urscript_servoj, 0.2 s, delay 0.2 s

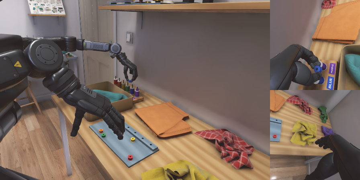R joints 119 80 -101 126 75 -73 48, 421 -326 271, 0 0 -100, 100 0 0, 96, tips 15 -12 123, 21 106 124, 4 106 125, -13 107 122, -28 104 102. L joints 89 61 -89 72 99 -50 -16, 593 406 155, -1 -1 -100, -92 39 0, 13, tips 15 -32 124, 24 -60 126, 6 -60 126, -10 -42 60, -21 -40 55. Torso joints 269. Base. Camera 456 -741 559, 14 91 -38, 99 -14 3
servoj([2.0731, 1.4039, -1.7613, 2.2005, 1.3056, -1.2797, 0.8397]) # right
rq_move(0) # right
set_thumb([0.015, -0.012, 0.123]) # right
set_index([0.021, 0.106, 0.124]) # right
set_middle([0.004, 0.106, 0.125]) # right
set_ring([-0.013, 0.107, 0.122]) # right
set_little([-0.028, 0.104, 0.102]) # right
servoj([1.5476, 1.0629, -1.5600, 1.2540, 1.7227, -0.8762, -0.2742]) # left
rq_move(219) # left
set_thumb([0.015, -0.032, 0.124]) # left
set_index([0.024, -0.060, 0.126]) # left
set_middle([0.006, -0.060, 0.126]) # left
set_ring([-0.010, -0.042, 0.060]) # left
set_little([-0.021, -0.040, 0.055]) # left
set_torso([0.269])
set_base([0.000, 0.000, 0.0000])

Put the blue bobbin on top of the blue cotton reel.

servoj([1.4815, 0.9862, -1.5155, 1.0006, 1.7787, -0.8645, -0.4126]) # left
rq_move(254) # left
set_thumb([0.016, -0.038, 0.123]) # left
set_index([0.023, -0.057, 0.125]) # left
set_middle([0.006, -0.057, 0.124]) # left
set_ring([-0.010, -0.042, 0.059]) # left
set_little([-0.021, -0.040, 0.054]) # left
set_base([0.000, 0.000, 0.0001])
